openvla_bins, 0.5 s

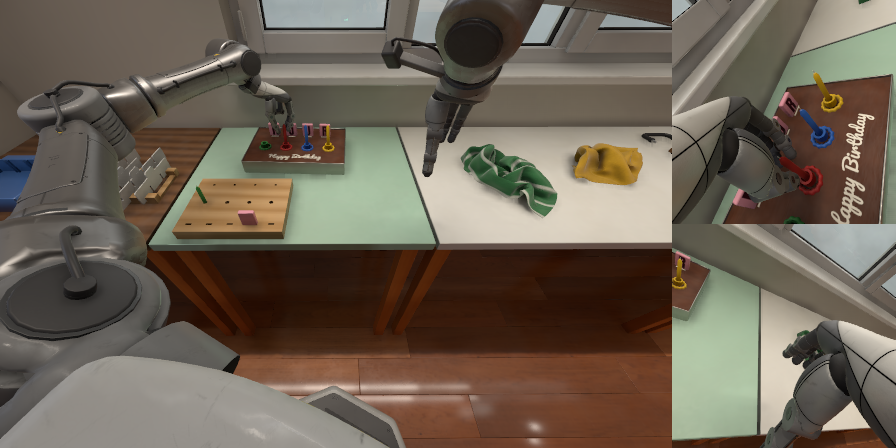R 172 -134 444, 0 67 74, 43 -67 61, 104, tips 9 -10 133, 25 112 135, 7 113 135, -11 113 131. L -171 -308 783, 1 67 74, -73 51 -45, 14, tips 16 -35 135, 26 -66 135, 7 -65 136, -10 -44 67. Base. Camera 486, 0 -67 -74

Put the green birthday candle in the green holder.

128 128 128 128 128 128 255 128 128 128 128 128 128 128 128 128 128 128 128 107 113 66 128 125 128 46 128 128 128 128 129 128 128 128 128 128 127 130 128 128 128
